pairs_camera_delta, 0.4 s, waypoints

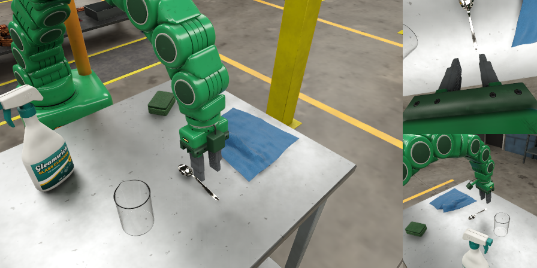R 13 79 708, 7 81 58, 76 -42 50, 36. Camera 618, 1 -76 -64

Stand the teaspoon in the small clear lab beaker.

position x=+20 y=+19 z=+8 rotation rx=-0.6 ry=-0.6 rz=-1.7
